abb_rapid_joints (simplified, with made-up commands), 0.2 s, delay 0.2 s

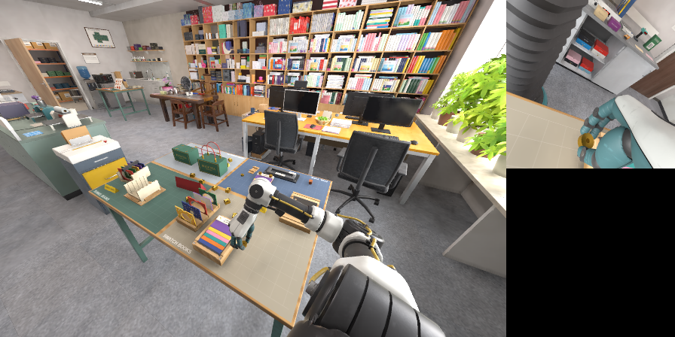R joints 2 57 115 94 -90 -64, 347 -320 135, 1 0 -100, 0 100 0, 15, tips 16 29 125, 24 58 126, 6 61 125, -10 43 56, -22 42 51. Torso joints 428. Base. Head -46 32. Camera 55 -70 712, 59 -60 -54, -72 -70 0
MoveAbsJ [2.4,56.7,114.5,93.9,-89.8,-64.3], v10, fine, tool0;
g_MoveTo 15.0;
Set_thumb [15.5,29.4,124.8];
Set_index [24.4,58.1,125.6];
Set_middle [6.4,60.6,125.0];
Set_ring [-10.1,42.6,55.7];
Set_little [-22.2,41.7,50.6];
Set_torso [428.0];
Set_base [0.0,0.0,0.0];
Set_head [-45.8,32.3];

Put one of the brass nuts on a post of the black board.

MoveAbsJ [5.6,53.2,111.5,91.7,-93.6,-65.4], v80, fine, tool0;
g_MoveTo 0.6;
Set_thumb [17.4,44.4,120.8];
Set_index [22.4,49.9,122.8];
Set_middle [6.0,55.4,123.0];
Set_ring [-10.6,42.1,56.4];
Set_little [-21.7,41.8,50.9];
Set_base [0.2,0.1,0.0];
Set_head [-45.6,32.3];
